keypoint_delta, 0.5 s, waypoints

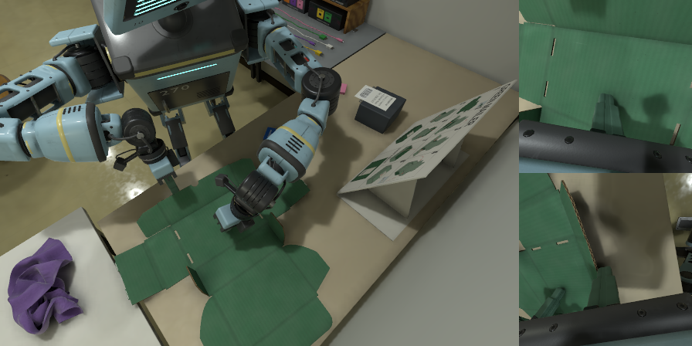R -257 656 393, 17 96 -23, -51 29 81, 0. L -109 697 298, -42 91 1, 76 35 54, 0. Base. Camera 714, -3 83 56, 100 3 0

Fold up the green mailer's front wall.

R517502432539490507540493507 L499508501500501503500501503 B501499500
